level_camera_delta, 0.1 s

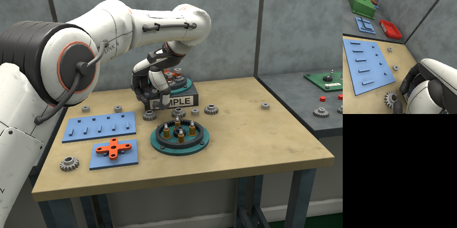R -82 401 807, -3 100 1, -72 -3 70, 12, tips 25 43 155, 25 91 156, 9 62 105, -14 57 94, -30 56 85. Base. Camera 1289, -3 47 88, 100 6 0

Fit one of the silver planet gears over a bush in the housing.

R500506502502500500501t500500500i500499500m500500500r500500500l500500500 B500500500
